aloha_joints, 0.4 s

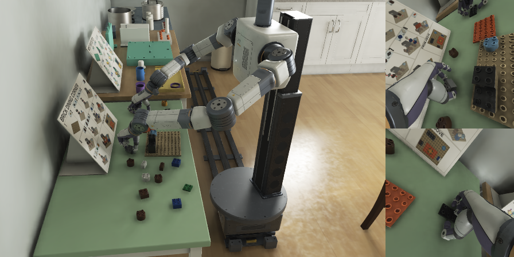R joints 38 44 -59 100 22 -68 64, 575 -238 -4, 0 0 -100, 98 -18 0, 27, tips 16 18 106, 16 76 107, 6 44 74, -10 41 66, -21 39 59. L joints 68 24 -84 58 97 -46 -42, 670 93 18, 3 2 -100, -44 90 1, 42, tips 15 -28 124, 27 -103 124, 4 -67 125, -10 -43 56, -22 -42 51. Torso joints 650. Base. Camera 807 1355 918, -27 -80 -53, -95 30 3
[1.184, 0.426, -1.462, 1.008, 1.691, -0.795, -0.732, 0.44, 0.015, -0.028, 0.124, 0.027, -0.103, 0.124, 0.004, -0.067, 0.125, -0.010, -0.043, 0.056, -0.022, -0.042, 0.051, 0.671, 0.776, -1.022, 1.741, 0.384, -1.191, 1.110, 0.28, 0.016, 0.018, 0.106, 0.016, 0.076, 0.107, 0.006, 0.044, 0.074, -0.010, 0.041, 0.066, -0.021, 0.039, 0.059, 0.650, 0.000, 0.000, 0.000]

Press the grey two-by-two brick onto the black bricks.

[1.163, 0.395, -1.409, 0.917, 1.778, -0.859, -0.817, 0.28, 0.014, -0.050, 0.117, 0.027, -0.102, 0.125, 0.005, -0.048, 0.116, -0.010, -0.043, 0.055, -0.022, -0.042, 0.051, 0.672, 0.775, -1.023, 1.736, 0.386, -1.190, 1.108, 0.29, 0.016, 0.018, 0.106, 0.016, 0.077, 0.108, 0.006, 0.043, 0.074, -0.010, 0.040, 0.065, -0.021, 0.039, 0.059, 0.650, 0.000, 0.000, 0.000]
